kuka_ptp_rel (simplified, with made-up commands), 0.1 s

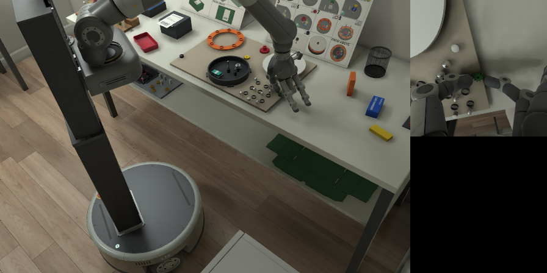R joints 19 61 3 81 -20 44 62, 665 -200 862, 0 -5 -100, 10 -99 5, 21, tips 0 -23 158, 30 125 157, 0 21 161, -30 125 157. Torso joints 880. Base. Camera -29 -1152 1847, 24 65 -72, 90 -43 -9

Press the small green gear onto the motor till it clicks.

PTP_REL {A1 -0.03, A2 0.14, A3 -0.01, A4 -0.11, A5 0.02, A6 -0.04, A7 0.03}
GRIP(20.9)
